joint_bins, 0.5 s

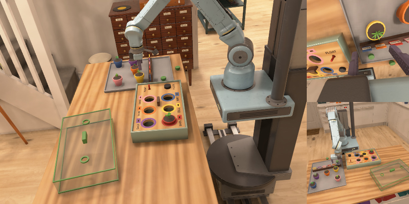R joints 17 30 12 105 -23 53 -13, 550 -67 121, 0 0 -100, -3 -100 0, 68. Torso joints 468. Base. Camera 433 1175 760, 5 -82 -57, -99 2 -11

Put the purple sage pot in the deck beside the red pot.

161 156 122 81 122 150 78 240 128 128 128 128
